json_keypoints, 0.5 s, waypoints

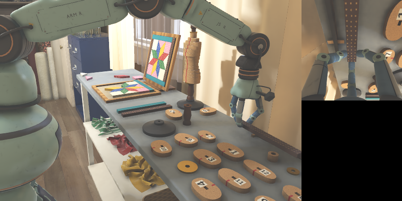R 632 -214 50, 0 1 -100, -85 52 0, 24, tips 0 -20 145, 18 10 145, -17 10 145. Base. Camera 29 -767 394, 41 85 -33, 90 -43 -1
{"arm": {"points": [631.5, -214.5, 170.4, 650.6, -225.1, 50.4, 612.9, -202.2, 50.5], "thumb": [0.0, -20.2, 145.1], "index": [17.7, 10.2, 144.7], "middle": [-16.9, 9.6, 144.7]}, "base": [0.0, 0.0, 0.000]}

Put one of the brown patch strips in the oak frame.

{"arm": {"points": [541.0, -131.8, 242.3, 550.8, -143.0, 122.3, 530.2, -121.8, 122.3], "thumb": [0.0, -11.1, 141.0], "index": [5.2, 3.2, 138.5], "middle": [-4.8, 2.5, 138.7]}, "base": [0.0, 0.1, 0.000]}
